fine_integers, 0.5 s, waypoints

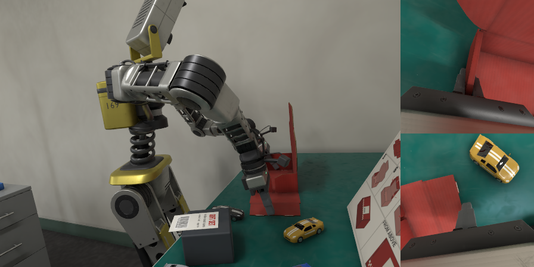R 400 -187 27, 23 -3 -97, -13 -99 0, 0. L 462 218 24, 51 -6 -86, -10 -99 0, 10. Base. Camera 365 -880 379, -19 97 -16, 98 17 -13
40020,-18676,2671,30983,-2070,3706,0,46191,21797,2375,29916,-1550,8343,958,0,0,0

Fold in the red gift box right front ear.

40798,-18591,1092,30616,-1697,3539,0,45897,22023,1131,29796,-1568,8738,912,-3,-1,-1
